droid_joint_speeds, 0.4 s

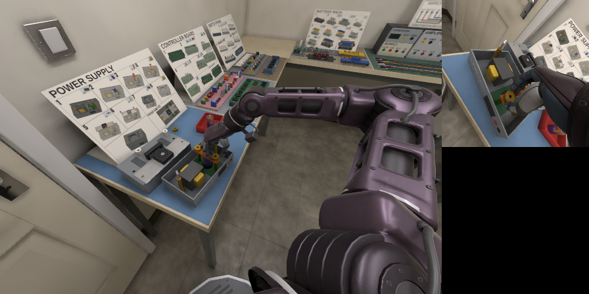R joints 114 73 -118 118 105 -47 -18, 429 -210 93, -1 -1 -100, 55 84 -1, 25, tips 13 21 104, 20 59 106, 5 58 105, -8 33 55, -19 33 48. Torso joints 600. Base. Head -31 46. Camera 119 -44 483, 60 -36 -72, -51 -86 0

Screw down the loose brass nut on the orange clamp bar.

[-0.42, -0.48, 0.37, -0.80, 0.94, -1.07, -2.28, 0.69, 0.000, 0.000, 0.000, 0.000, 0.000, 0.000, 0.000, 0.000, 0.000, 0.000, 0.000, 0.000, 0.000, 0.000, 0.003, 0.000, 0.000, 0.000, 0.000, 0.00, 0.00]
